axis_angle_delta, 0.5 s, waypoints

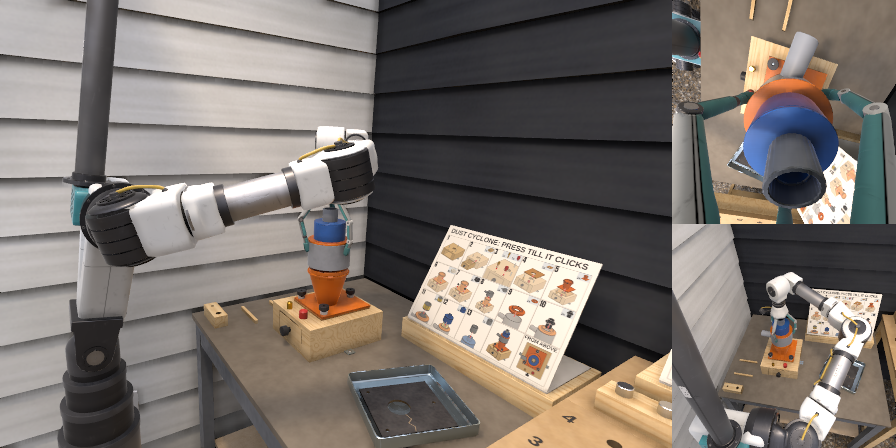R 581 -38 268, 1 0 -100, 97 -25 1, 112, tips 0 -56 198, 56 34 199, -56 34 199. Base. Camera -25 -962 579, 55 81 -22, 83 -56 4

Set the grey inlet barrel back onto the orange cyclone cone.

position: 0.0 -0.1 -1.1; rotation: -0.06 0.03 1.00 6.2; gripper: 9.8; thumb: 0.0 4.0 -0.6; index: -5.7 -3.4 -1.1; middle: 5.6 -3.5 -1.1
base: 0.0 0.0 0.0
